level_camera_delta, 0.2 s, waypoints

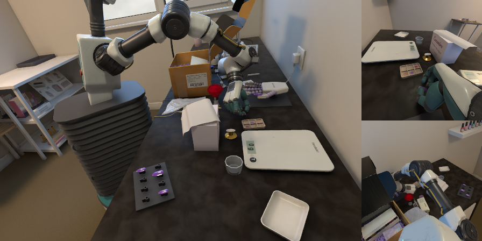R 192 437 649, 36 87 -35, -67 -3 -74, 4, tips 18 33 106, 18 60 108, 6 44 74, -10 40 66, -21 39 60. Base. Camera 1195, -9 55 83, 99 16 0

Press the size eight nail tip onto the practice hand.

R500506500500500500501t500500500i500500500m500500500r500500500l500500500 B500500500
